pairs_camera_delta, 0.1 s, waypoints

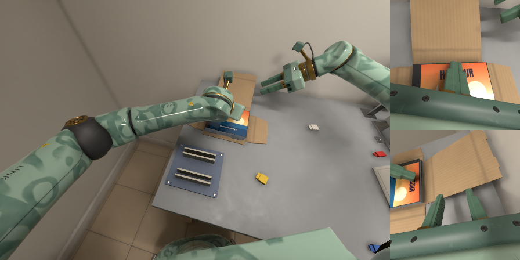R 267 -165 564, -72 20 67, 32 -76 57, 40. L 135 -82 547, 41 -10 91, 84 43 -33, 0. Base. Head -9 53. Camera 428, 0 -60 -80

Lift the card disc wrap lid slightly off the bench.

R: position x=+7 y=+11 z=-6 rotation rx=-1.5 ry=+3.2 rz=-2.1 grip=-4 | L: position x=-2 y=-1 z=+1 rotation rx=-0.8 ry=-0.6 rz=+0.5 grip=+1 | base forward=+0 left=+0 turn_left=+0.0
